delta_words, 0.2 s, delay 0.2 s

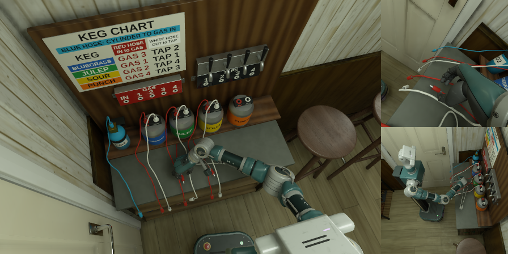R -31 1229 324, 2 100 -10, -95 -1 -30, 26, tips 15 26 124, 24 68 125, 6 67 125, -10 40 66, -21 39 59. Base. Camera 2057, 0 91 42, 100 0 0

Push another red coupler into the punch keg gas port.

R left 7 down 43 near 4 tipnear 1 tipright 1 open 1t500500500i501501500m500501500r500500500l500500500 B500500500
